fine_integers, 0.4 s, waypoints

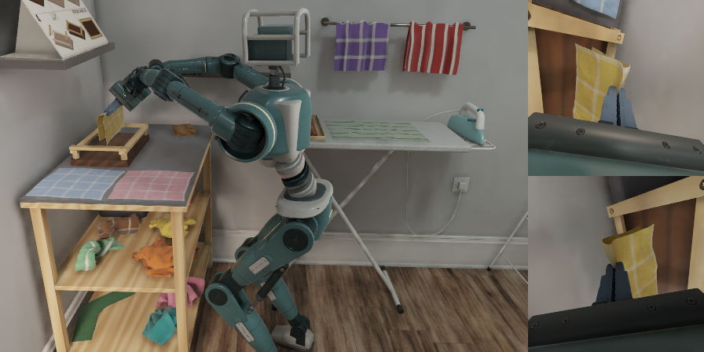R 740 -158 194, 70 22 -68, -65 -20 -74, 2. L 692 -1 193, 70 22 -68, 64 21 74, 2. Base. Camera -397 1448 660, 27 -88 -39, -95 -31 3
73992,-15832,19362,-19301,14242,-6185,184,69226,-58,19258,14803,20228,8875,185,0,0,0

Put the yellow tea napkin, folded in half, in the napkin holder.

79006,-14466,17208,-18980,14020,-6448,53,74279,1431,17142,14633,19911,9309,0,-1,1,0
